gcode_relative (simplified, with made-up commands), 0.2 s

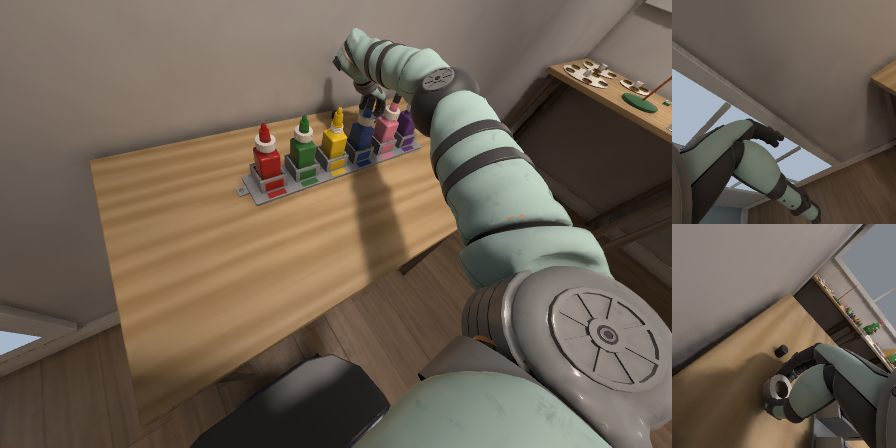R 674 -535 15, 0 1 -100, -8 -100 -1, 28, tips 13 20 104, 18 60 105, 3 61 105. L 441 388 284, 0 0 -100, -95 -30 0, 81, tips 13 10 103, 18 -89 104, 3 -90 105. Base. Camera 217 -46 405, 38 -41 -83, -53 -83 17

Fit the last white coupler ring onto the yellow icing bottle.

T1 G91 G1 X-0.1 Y1.1 Z7.2 A0.0 B0.0 C0.0 S13.5
